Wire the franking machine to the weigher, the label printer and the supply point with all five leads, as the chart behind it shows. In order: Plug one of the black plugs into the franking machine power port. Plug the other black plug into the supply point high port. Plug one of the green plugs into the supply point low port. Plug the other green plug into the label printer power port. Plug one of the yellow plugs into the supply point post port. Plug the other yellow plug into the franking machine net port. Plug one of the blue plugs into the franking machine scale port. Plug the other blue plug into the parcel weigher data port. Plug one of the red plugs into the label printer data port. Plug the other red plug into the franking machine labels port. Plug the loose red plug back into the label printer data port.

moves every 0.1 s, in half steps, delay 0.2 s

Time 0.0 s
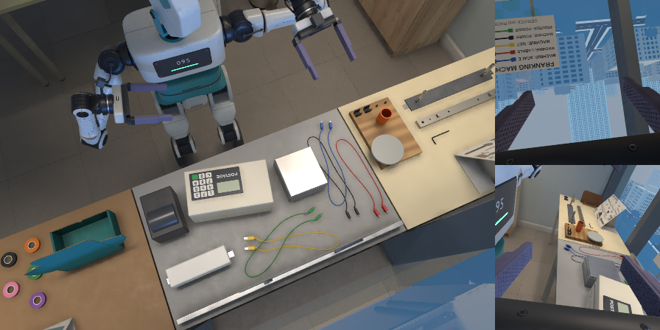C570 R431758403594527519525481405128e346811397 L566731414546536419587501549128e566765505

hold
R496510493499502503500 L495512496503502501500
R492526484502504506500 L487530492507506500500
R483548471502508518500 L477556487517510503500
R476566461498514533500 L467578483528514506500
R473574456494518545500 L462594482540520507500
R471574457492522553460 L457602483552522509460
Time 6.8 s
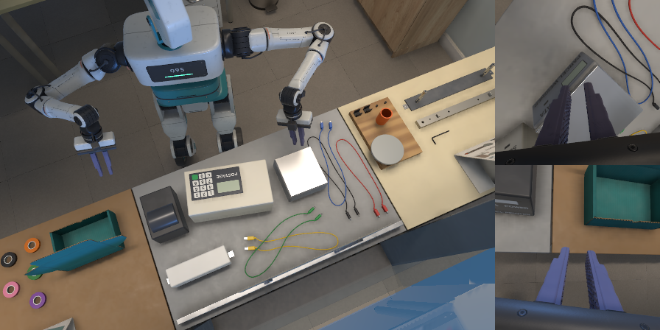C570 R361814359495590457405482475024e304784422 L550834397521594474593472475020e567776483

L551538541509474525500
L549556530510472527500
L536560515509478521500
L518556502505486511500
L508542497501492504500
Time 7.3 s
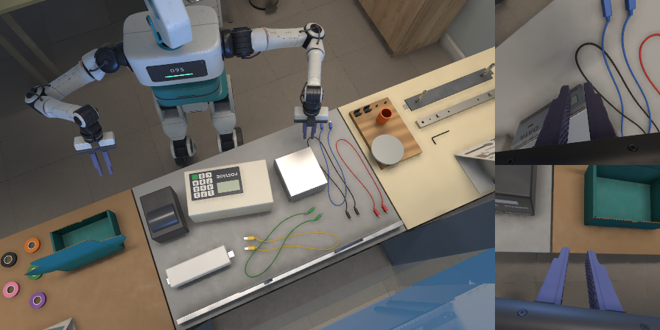C570 R361814359495590457405482475024e304784422 L562843407505599484600494495020e561788493

L503528498
L500514500500500500500
hold
hold
L494516499
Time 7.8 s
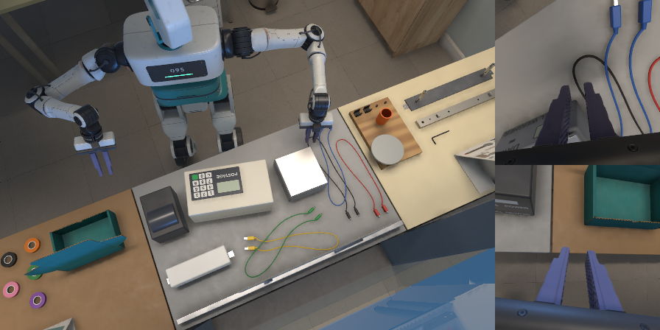C570 R361814359495590457405482475024e304784422 L565853408500599486600500502020e561788492

L492532498e502496499
L496536498e502496499
L500534500e502498499
L500526500
L500518500
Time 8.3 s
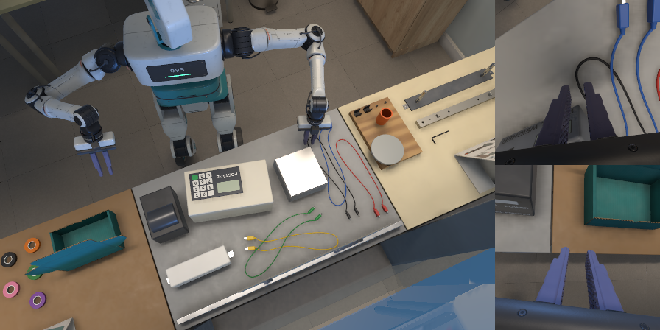C570 R361814359495590457405482475024e304783422 L563859407500599486600500502020e562788492

L499510498
L499506498
hold
hold
L500500500500500500480
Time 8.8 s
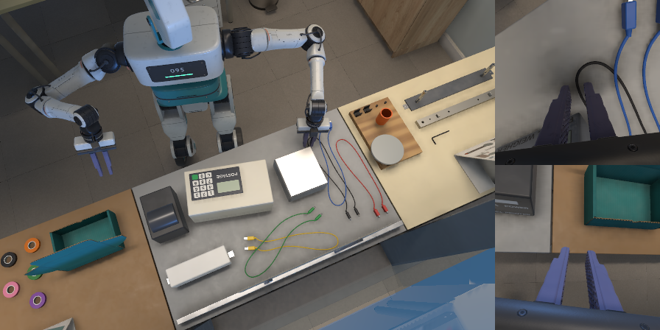C570 R361814359495590457405482475024e304784422 L563863407500599486600500502020e562788491

hold
hold
hold
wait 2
L493488507
L483478514
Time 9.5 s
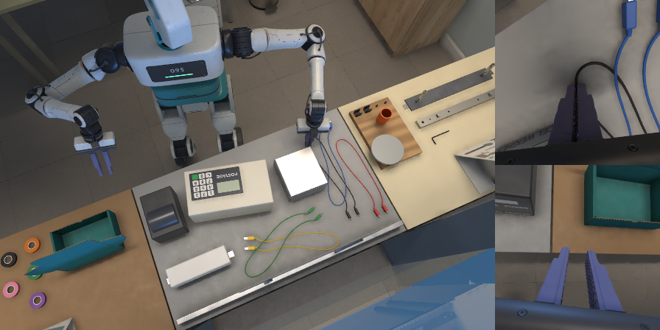C570 R361814359495590457405482475024e304784422 L563863407500599486600500502003e562788491

L464476519
L447480521
L428486519
L417492516
L412496508
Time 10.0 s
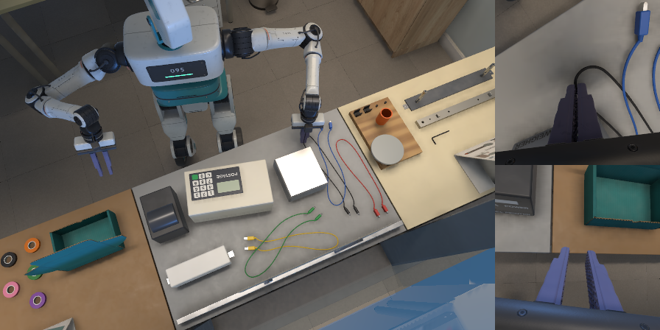C570 R361814359495590457405482475024e304784422 L556858411501599486600500502003e560790495

L411498496
L411500489
L414500485
L426500486
L437500489e499528455
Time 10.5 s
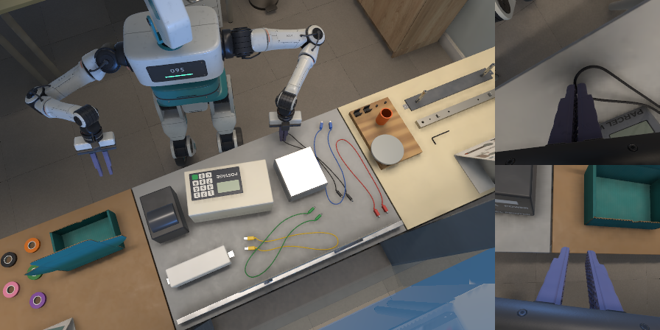C570 R361814359495590457405482475024e304784422 L532857412501599486600499502003e563788489

L439500488e477576465
L427500484e467590450
L419500479e457594435
L414500475e448590424
L414498475e452566417
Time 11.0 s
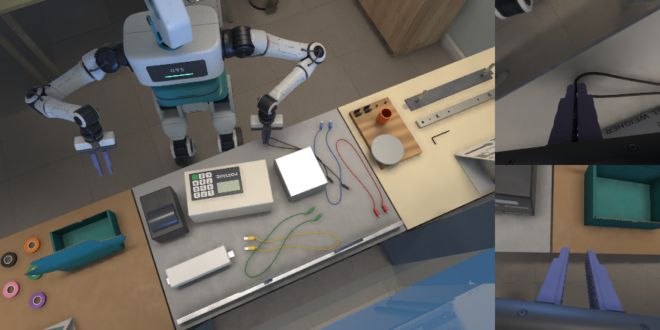C570 R361814359495590457405482475024e304784422 L514857408501599486600500502003e561797474

L414498475e461536408
L414500475e463518404
L416502474e462510406
L416502474e459502405
L413500474e455492407
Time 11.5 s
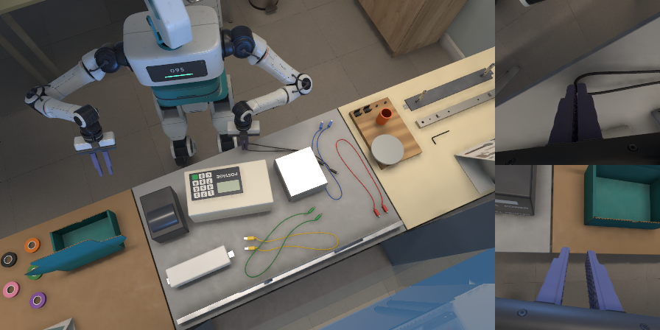C570 R361814359494590457405482475024e304784422 L490857401501599486600499502003e549813450

L413498474e452482409
L401498474e449476412
L394498474e445472414
L414500471e444462419
L420502469e439468433
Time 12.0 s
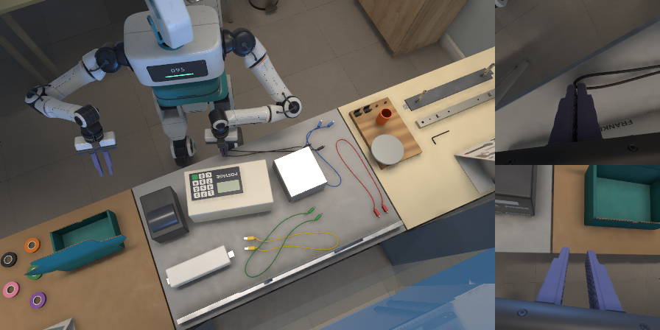C570 R361814359494590457405482475024e304784422 L468857393502599486600499502002e536810424

L419502468e431486450
L424500469
L453500480
hold
hold
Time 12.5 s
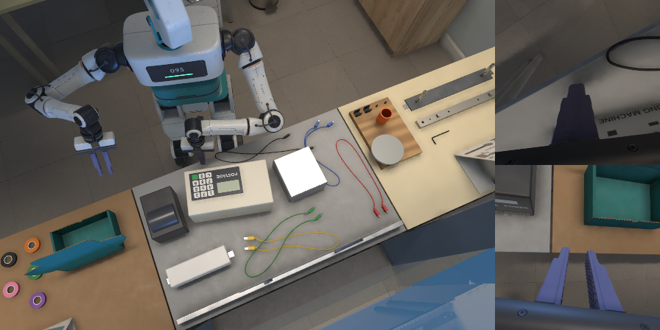C570 R361814359494590457405482475024e304784422 L445858385501599486600499502000e517804407

hold
hold
L510484501501496502500e513482494
L524468503499488503500e531468492
L550466507498476508500e558476512
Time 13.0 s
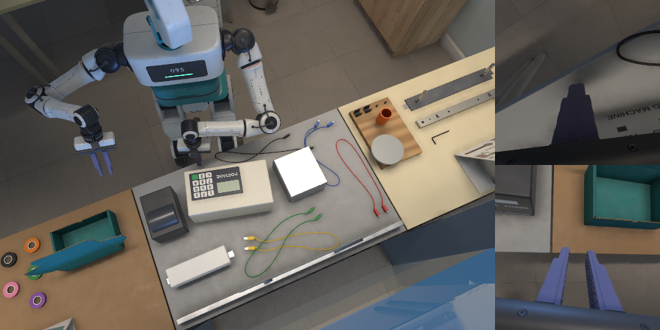C570 R361814359495590457405482475024e304784422 L443858384500599486600500502000e516804406

L575476512502462513500
L595484514504452517500
L606488516502448518520
L610492518505446518500
L610494518508446519500
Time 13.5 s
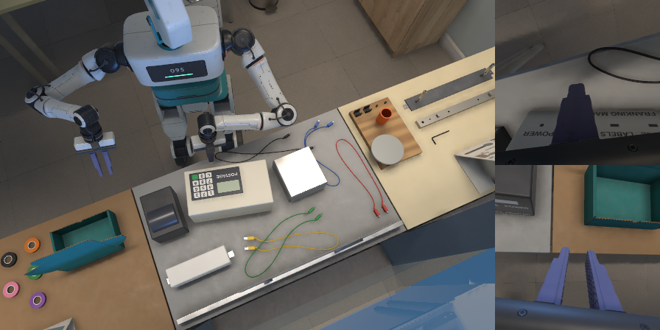C570 R361814359495590457405482475024e304784422 L459851386494599486595510529000e534800414

L611494515509444518500
L610494518510444519500
L610494518513446520500
L610494518516448521500
L610494518519448521500
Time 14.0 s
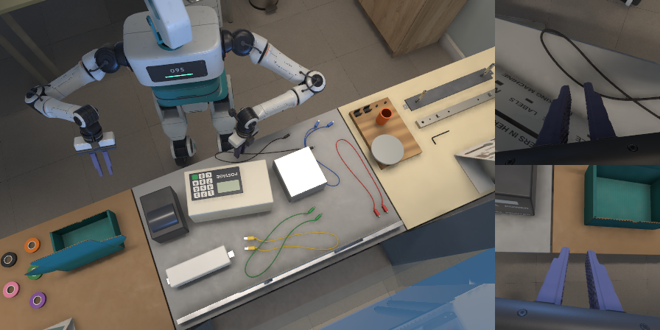C570 R361814359495590457405482475024e304784422 L489849391483598486564521573020e561790445

L610494518522448522500
L610496518524448522500
L608500518524450522500
L589508515521458517500
L567518514518468512500
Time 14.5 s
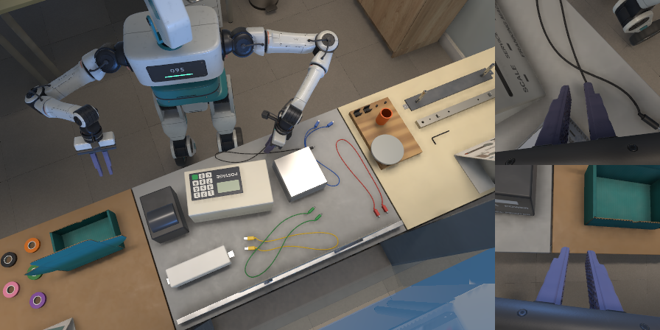C570 R361814359495590457405482475024e304784422 L520847397468595492516514598020e570768470

L542524508512480507500
L519524504507492503500
L506516501503498501500
hold
hold
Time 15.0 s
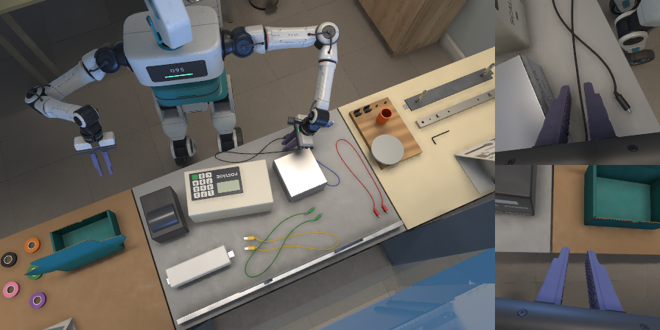C570 R361814359495590457405482475024e304784422 L536851399459591495490500599020e570764473

hold
L497518499
L494534499
L494540499
L494534499
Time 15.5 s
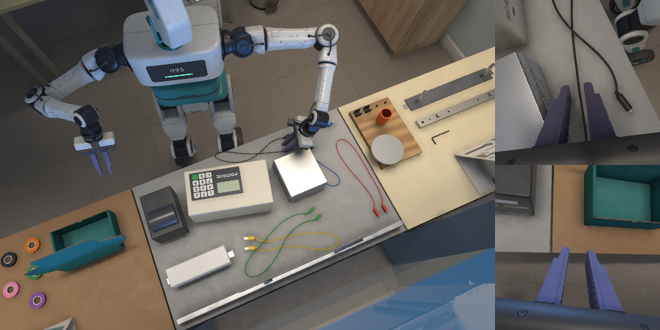C570 R361814359495590457405482475024e304784422 L535856399460591496489500599020e570766472

L496526501
L498518501
L499510498
L499506498
hold
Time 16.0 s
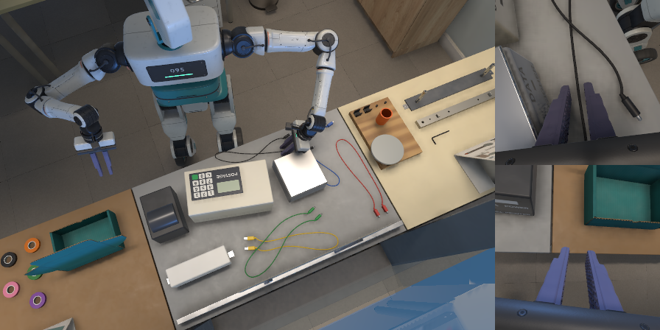C570 R361814359495590457405482475024e304784422 L534862399460591496490500599020e570769470

hold
L500500500500500500480
hold
hold
hold
hold
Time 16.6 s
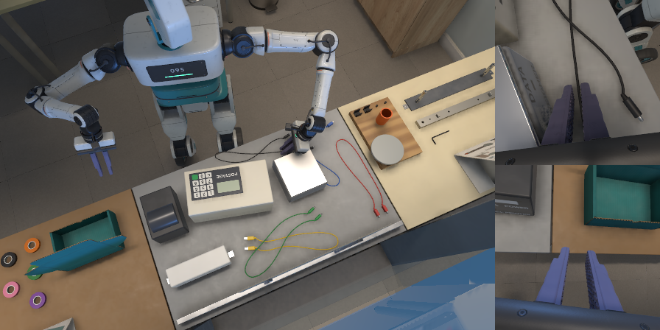C570 R361814359495590457405482475024e304784422 L534863399460591496489500599003e569770470

hold
hold
L497486502
L491468501
L483450499
L473440499
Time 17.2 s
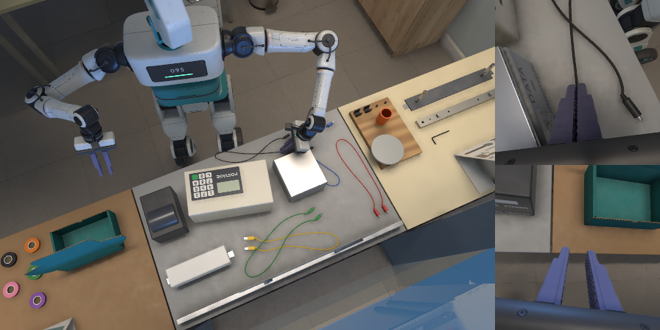C570 R361814359495590457405482475024e304784422 L534862399460591496489500599002e569769470

L459434496
L444440491
L432464485
L427496481
L437534481
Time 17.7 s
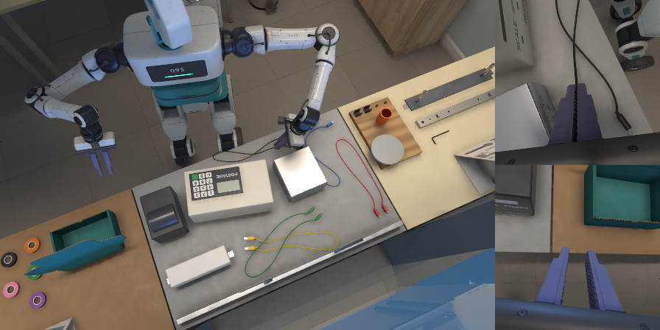C570 R361814359495590457405482475024e304784422 L525846398460592495489500599002e570765472

L453562483e494544466
L476568489
L497556495
L503542501
L506528501
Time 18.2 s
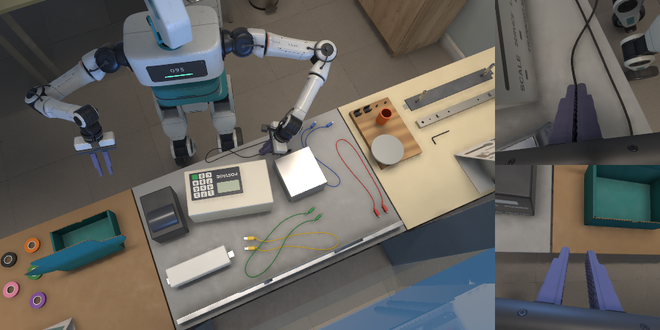C570 R361814359495590457405482475024e304784422 L511855394460591496490500599002e568777463

L503514501
hold
hold
hold
L500498500500500500524
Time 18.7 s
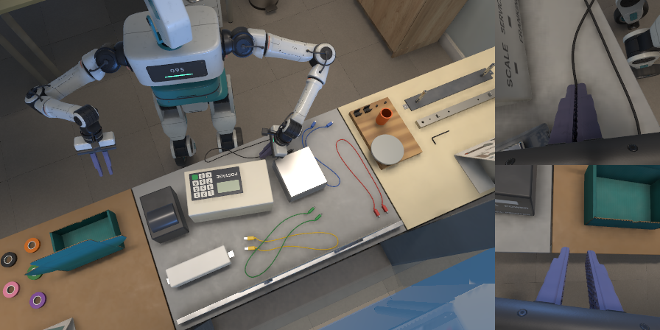C570 R361814359495590457405482475024e304783422 L511862394460591496489500599002e568779463

hold
hold
hold
hold
hold
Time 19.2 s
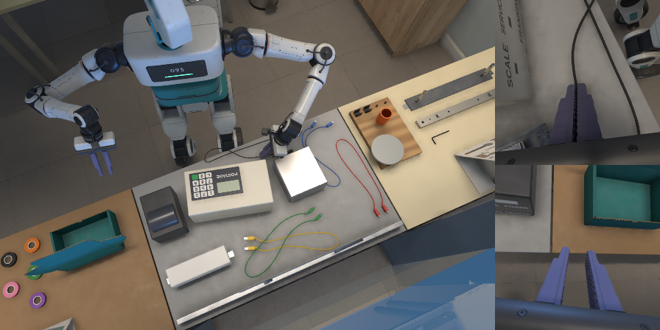C570 R361814359495590457405482475024e304783422 L511862394460591496489500599002e568779463

hold
L503486501501498497500
L508468502502498492500
L524462508506496477500
L543466515511492462497
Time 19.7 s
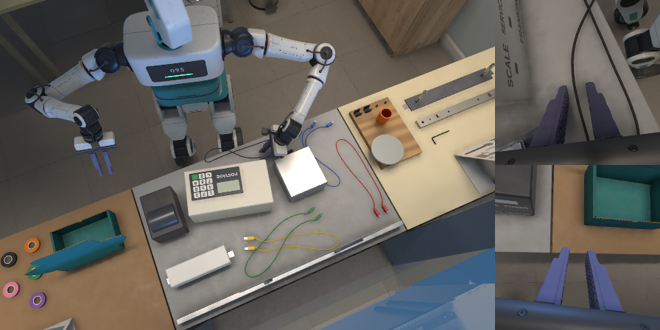C570 R361814359495590457405482475024e304783422 L512861394460592496489500599026e568778463

L557472517514488448500
L567474518514486441500
L571474517514486438500
L571474517514486438500
L562486510511488445500
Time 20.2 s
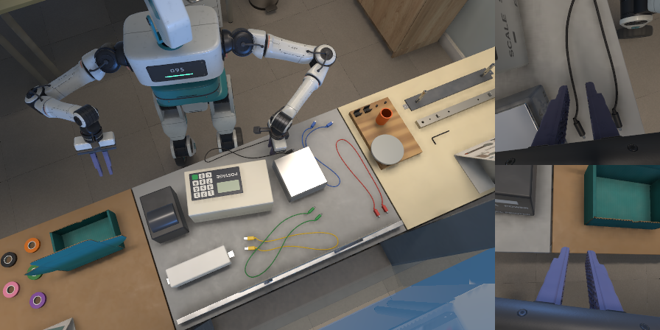C570 R361814359495590457405482475024e304784422 L524852398497600502480497598023e568778458

L549504501507492457500
L531518496504496473500
L516522495503498486500
L504518495
L501508497
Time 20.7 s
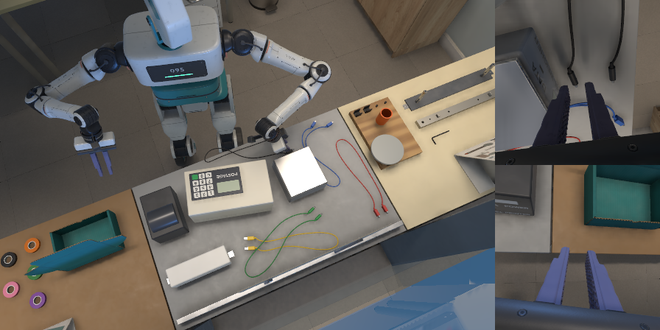C570 R361814359495590457405482475024e304784422 L539851399539591512469500595023e563787446

hold
hold
L503500501498508501509
L504502502498516501500
L504504502501526502500
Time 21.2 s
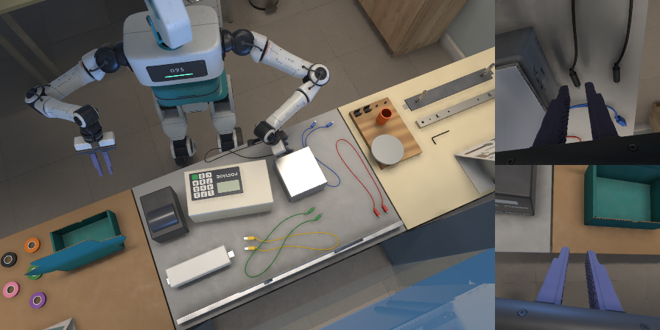C570 R361814359495590457405482475024e304783422 L539852399540591513469500595023e562788445

L507504503501532502500
L507504503500532500500
L507504503500528500500
L506504501500522500500
L503504501500514500500
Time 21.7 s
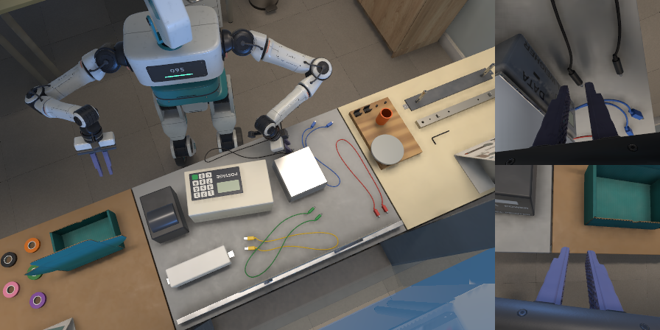C570 R361814359495590457405482475024e304783422 L541853399542591503493500600023e565784451

L503512501500506500500
L503524501500502500500
L504532499
L506532498
L504524499
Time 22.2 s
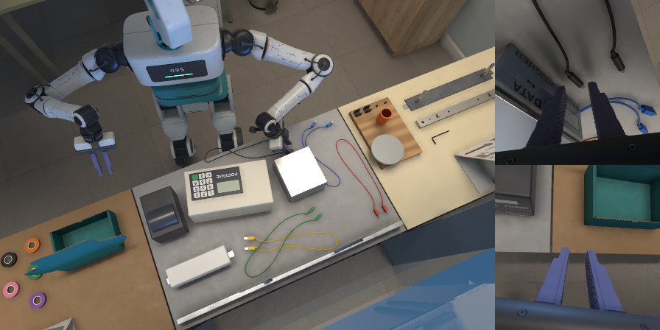C570 R361814359495590457405482475024e304783422 L542856400542591498505500600032e566783454

L503518501
L502512499
hold
L500502500
L501500502500500500468
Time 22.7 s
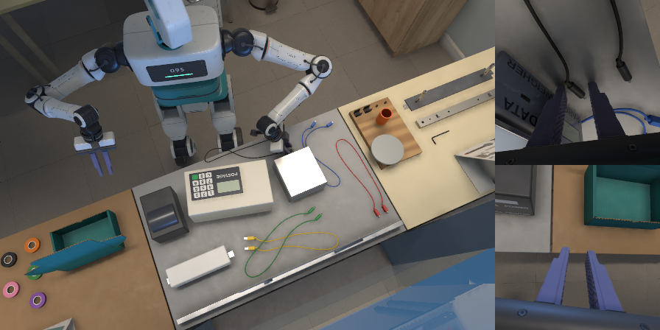C570 R361814359495590457405482475024e304783422 L543862399542591498504500600032e565785454

hold
L500500500
hold
hold
hold
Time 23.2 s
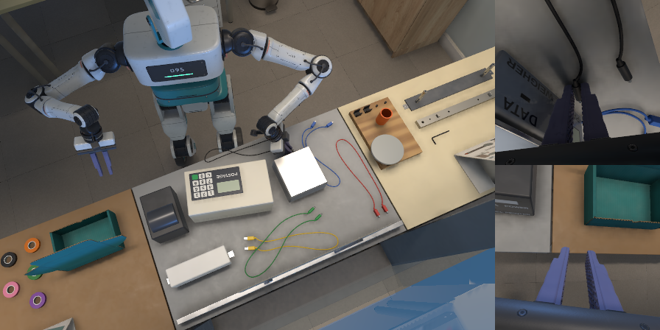C570 R361814359495590457405482475024e304783422 L543862399542591498504500600011e565785454

hold
hold
L492484506500504500500
L478466510499508503500
L449458503500518507500
L420464491501528509500e491508468
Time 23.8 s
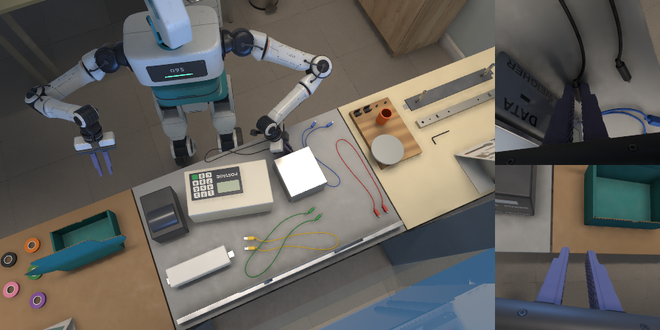C570 R361814359495590457405482475024e304784422 L541860400542591497507500600011e566784455

L396474480502538511500e482522447
L381480476502546511500e472534437
L376484472499550510500e462538432
L375488470498548511500e454536427
L376490472498548508500e448522417
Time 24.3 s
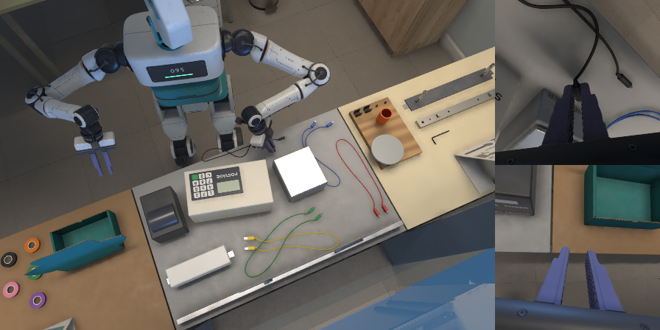C570 R361814359495590457405482475024e304784422 L519852397532594487535501594011e562788444

L378490471496550505500e442500409
L376488469496548501500e437484400
L378488471496548501500e424476404
L378490471496548498500e418466408
L379490470495548496500e408470419
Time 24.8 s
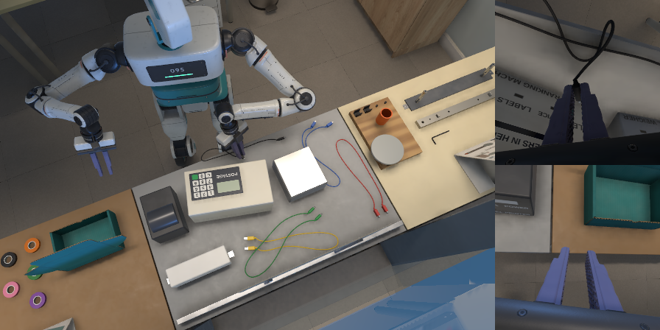C570 R361814359494590457405482475024e304784422 L485849389518595473573505568011e546792420

L379492470493546493500e404482431
L383498472493546493500
L401508474493538493500
L425520478494528494500
L456526484496516498500
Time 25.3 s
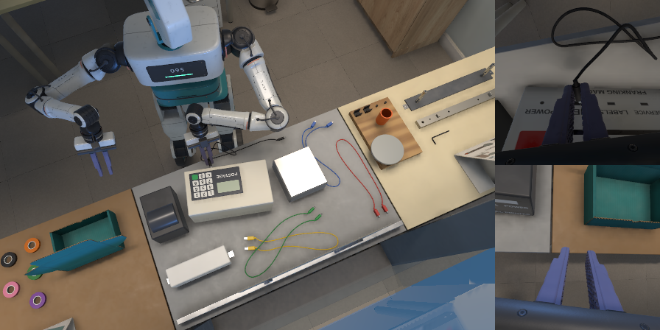C570 R361814359494590457405482475024e304784422 L452847380510592462596502529011e520786399

L482526491498508501500
L495516496
hold
hold
hold
